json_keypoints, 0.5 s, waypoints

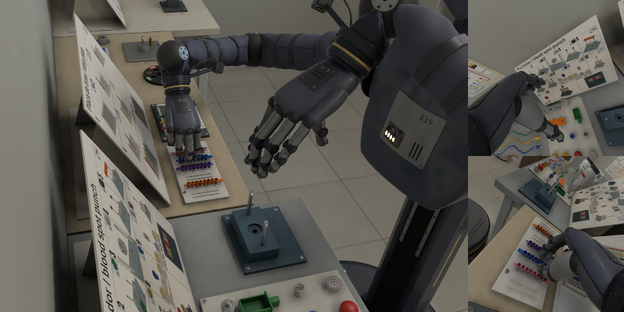R 452 -310 37, 1 6 -100, 21 98 6, 13, tips 15 32 125, 24 61 126, 6 61 125, -10 40 66, -22 39 59. L 495 82 335, 0 0 -100, -100 0 0, 96, tips 15 12 123, 21 -106 124, 4 -106 125, -13 -107 122, -28 -104 102. Camera 858 502 742, -43 -66 -61, -87 49 8
{"right": {"points": [450.8, -317.6, 156.3, 448.6, -326.2, 35.5, 455.5, -293.8, 37.6], "thumb": [14.9, 32.4, 124.7], "index": [23.8, 60.6, 125.6], "middle": [6.4, 60.6, 125.2], "ring": [-9.8, 40.2, 65.6], "little": [-21.7, 39.0, 59.3]}, "left": {"points": [494.6, 81.9, 455.3, 436.5, 81.8, 335.3, 552.5, 81.9, 335.3], "thumb": [15.1, 12.0, 123.1], "index": [21.1, -105.7, 124.2], "middle": [4.0, -106.2, 125.3], "ring": [-12.5, -106.9, 121.6], "little": [-28.1, -104.4, 102.2]}}

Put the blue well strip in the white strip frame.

{"right": {"points": [451.0, -317.3, 146.4, 448.9, -326.0, 25.5, 455.9, -293.5, 27.7], "thumb": [14.9, 32.6, 124.7], "index": [23.9, 60.7, 126.1], "middle": [6.4, 60.8, 125.9], "ring": [-9.9, 40.1, 65.3], "little": [-20.8, 38.8, 59.2]}, "left": {"points": [494.6, 81.9, 455.2, 436.5, 81.8, 335.2, 552.5, 81.9, 335.2]}}
